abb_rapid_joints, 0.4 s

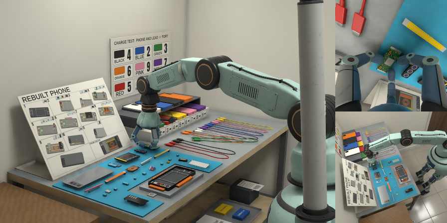R joints 15 66 39 2 68 -106, 658 -184 9, 0 0 -100, 0 100 0, 33, tips 0 -27 133, 19 13 132, -20 13 132. Torso joints 290. Base. Camera -320 1192 614, 53 -81 -26, -84 -55 1
MoveAbsJ [15.2,66.5,39.1,2.0,67.8,-105.6], vmax, fine, tool0;
g_MoveTo 32.7;
Set_thumb [0.0,-26.7,132.8];
Set_index [19.1,12.5,132.1];
Set_middle [-19.7,12.7,132.1];
Set_torso [290.2];
Set_base [0.0,0.0,0.0];

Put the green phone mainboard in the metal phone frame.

MoveAbsJ [13.9,57.3,53.6,2.5,62.8,-104.7], vmax, fine, tool0;
g_MoveTo 18.1;
Set_thumb [0.0,-23.4,131.1];
Set_index [17.6,10.0,131.0];
Set_middle [-18.4,10.6,131.3];
